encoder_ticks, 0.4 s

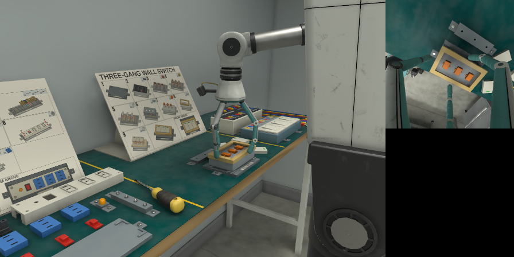R joints 36 80 -49 109 -103 80 -62, 391 -390 59, 0 0 -100, -1 -100 0, 109, tips 0 -60 199, 53 31 199, -53 31 199. Torso joints 397. Base. Camera -28 354 359, 57 -77 -27, -80 -59 1
2456,2954,1491,3291,876,2961,1342,109,0,-60,199,53,31,199,-53,31,199,397,0,0,2048

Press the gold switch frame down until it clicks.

2444,2954,1484,3277,871,2942,1331,109,0,-61,199,53,31,199,-52,30,199,397,0,0,2048
